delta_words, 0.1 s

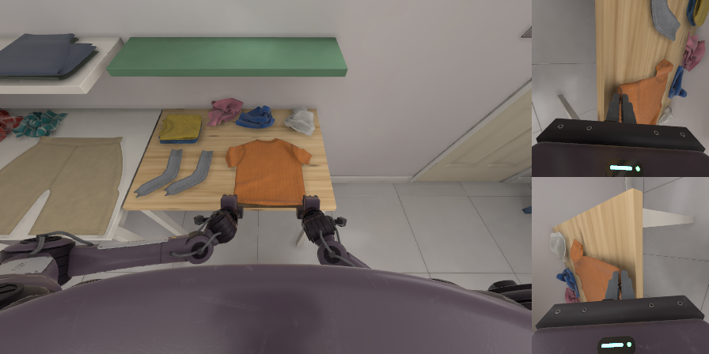R 148 681 306, 1 72 70, -1 70 -72, 3. L -119 680 308, 1 72 69, 1 -69 72, 4. Base. Head 0 58. Camera 720, 0 85 53, 100 0 0

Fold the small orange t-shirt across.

R down 9 near 11 tipnear 2 open 2 L down 10 near 11 tipnear 2 open 2 B500500500
